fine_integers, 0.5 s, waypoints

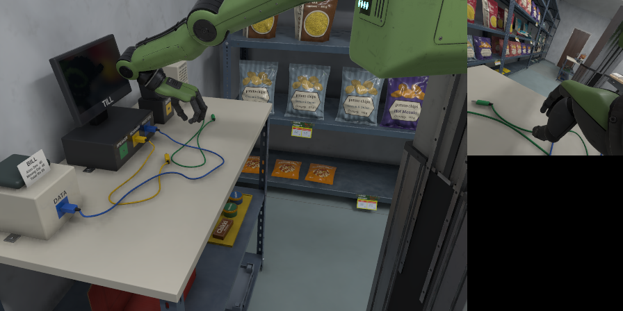R 347 -529 77, -25 -13 -96, -91 37 19, 30, tips 20 19 125, 21 65 126, 4 65 125, -12 48 116. Base. Camera 410 525 539, -15 -86 -49, -99 17 0
34709,-52868,7743,16213,-23503,-499,3041,2006,1929,12453,2120,6483,12567,439,6455,12499,-1164,4758,11614,0,0,0

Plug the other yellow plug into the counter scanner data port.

41764,-41808,5984,18631,-23125,-1534,3041,2004,1936,12425,2126,6502,12584,441,6514,12515,-1169,4699,11616,0,0,1
